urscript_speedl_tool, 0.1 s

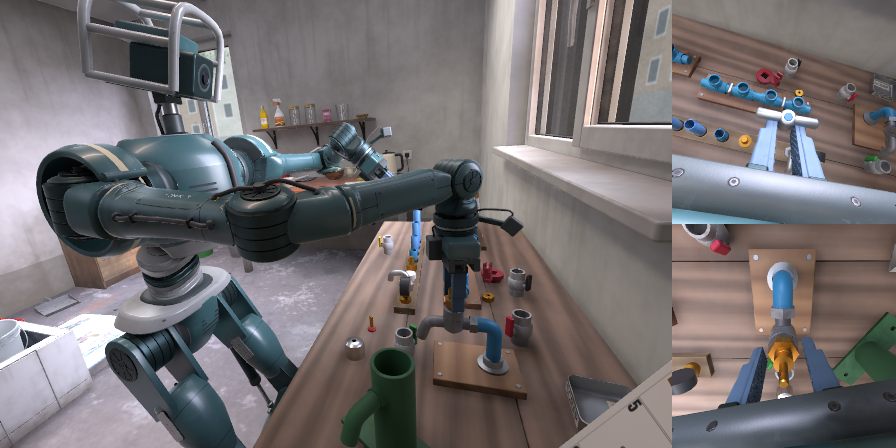R 182 293 486, 0 100 -1, -9 -1 -100, 40. L 161 159 815, 69 71 -18, -26 0 -97, 16. Base. Camera 1222, -2 28 96, 100 9 0

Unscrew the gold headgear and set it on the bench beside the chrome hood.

speedl(in_tool([0.000, 0.003, 0.000, 0.02, 0.02, 2.02]), a=5) # right
rq_move(162) # right
speedl(in_tool([0.000, 0.000, 0.000, 0.00, 0.00, 0.00]), a=5) # left
rq_move(255) # left
set_base([0.000, 0.000, 0.00])
